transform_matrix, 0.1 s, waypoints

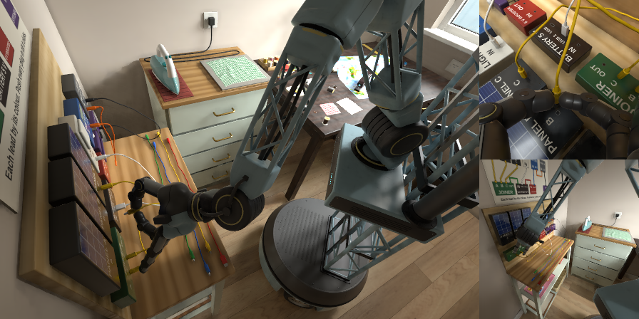R 621 521 991, 85 16 -50, -51 50 -70, 4, tips 0 -18 158, 30 116 164, 0 10 160, -30 127 155. Base. Camera 335 702 1519, 18 -64 -75, -92 -37 10
matrix: -0.134 -0.511 0.849 0.621 -0.852 0.497 0.165 0.521 -0.506 -0.701 -0.502 0.991; gripper: 0.004; thumb: 0.000 -0.018 0.158; index: 0.030 0.116 0.164; middle: 0.000 0.010 0.160; ring: -0.030 0.127 0.155
base: 0.000 0.000 0.000

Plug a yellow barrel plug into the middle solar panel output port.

matrix: -0.134 -0.511 0.849 0.621 -0.852 0.497 0.165 0.521 -0.506 -0.701 -0.502 0.992; gripper: 0.000; thumb: 0.000 -0.011 0.154; index: 0.030 0.121 0.159; middle: 0.000 -0.001 0.154; ring: -0.030 0.126 0.156
